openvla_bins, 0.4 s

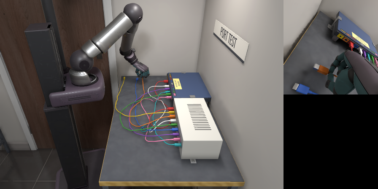R 10 -113 1469, 2 85 53, 97 10 -20, 0, tips 17 38 106, 19 52 108, 7 44 63, -10 41 57, -22 42 52. Base. Camera 710, -1 -85 -52

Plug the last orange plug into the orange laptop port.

143 127 100 130 201 170 0 128 128 128 128 128 128 128 128 128 127 129 127 128 128 128 128 128 128
